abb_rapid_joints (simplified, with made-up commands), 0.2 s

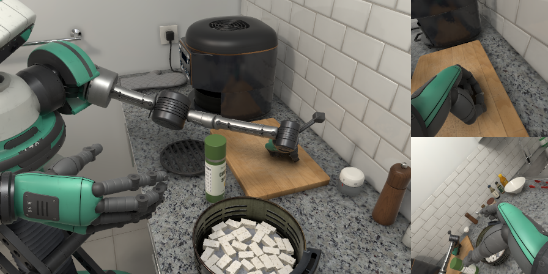R joints 52 42 -10 116 -102 65 -98, 506 -108 377, 7 97 -22, 99 -9 -6, 96, tips 15 -12 123, 21 106 124, 4 106 125, -13 107 122, -28 104 102. L joints 70 23 -34 36 -3 -104 139, 616 489 20, 31 33 -89, 74 -67 1, 0, tips 18 -36 106, 19 -53 108, 6 -43 70, -10 -41 63, -21 -40 57. Torso joints 275. Camera 777 -385 673, -39 73 -56, 89 46 -1
T_ROB_R: MoveAbsJ [52.4,42.0,-10.5,116.2,-101.7,65.1,-98.3], v10, fine, tool0;
T_ROB_R: g_MoveTo 96.0;
T_ROB_R: Set_thumb [14.9,-12.0,123.1];
T_ROB_R: Set_index [21.1,105.6,124.2];
T_ROB_R: Set_middle [3.9,106.3,125.3];
T_ROB_R: Set_ring [-12.6,106.7,121.6];
T_ROB_R: Set_little [-28.1,104.4,102.2];
T_ROB_L: MoveAbsJ [70.2,23.1,-34.3,35.7,-3.0,-103.6,139.0], v10, fine, tool0;
T_ROB_L: g_MoveTo 0.0;
T_ROB_L: Set_thumb [17.7,-35.9,105.9];
T_ROB_L: Set_index [19.0,-52.5,107.6];
T_ROB_L: Set_middle [6.4,-43.5,70.4];
T_ROB_L: Set_ring [-9.8,-40.8,62.6];
T_ROB_L: Set_little [-21.5,-39.6,56.6];
Set_torso [275.2];

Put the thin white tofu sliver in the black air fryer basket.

T_ROB_R: MoveAbsJ [53.4,43.2,-9.4,118.5,-100.9,66.6,-95.4], v100, fine, tool0;
T_ROB_L: MoveAbsJ [67.8,25.2,-33.5,45.6,-2.2,-105.9,137.4], v200, fine, tool0;
T_ROB_L: Set_thumb [17.7,-37.3,105.8];
T_ROB_L: Set_index [19.1,-52.4,106.9];
T_ROB_L: Set_middle [6.3,-43.5,70.2];
T_ROB_L: Set_ring [-9.8,-40.7,62.1];
T_ROB_L: Set_little [-21.2,-40.1,57.1];
